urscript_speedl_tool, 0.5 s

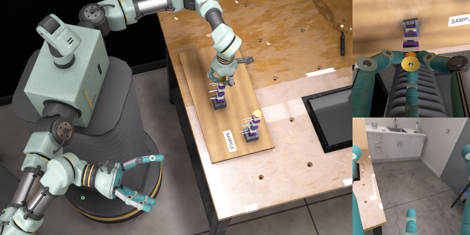R -88 1186 334, 98 7 -20, -21 35 -91, 142, tips 0 -82 147, 71 41 147, -71 41 147. L 138 1522 847, 0 100 0, 58 0 -81, 20, tips 0 17 146, 15 -11 146, -17 -8 146. Camera 1749, -2 91 41, 100 2 0

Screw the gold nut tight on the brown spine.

speedl(in_tool([0.000, 0.000, 0.000, 0.00, 0.00, 0.00]), a=5) # right
rq_move(0) # right
set_thumb([0.000, 0.000, 0.000]) # right
set_index([0.000, 0.000, 0.000]) # right
set_middle([0.000, 0.000, 0.000]) # right
speedl(in_tool([0.000, 0.001, 0.000, 0.00, 0.01, 0.93]), a=5) # left
rq_move(245) # left
set_thumb([0.000, 0.002, 0.000]) # left
set_index([0.007, 0.006, 0.003]) # left
set_middle([0.001, -0.004, 0.002]) # left
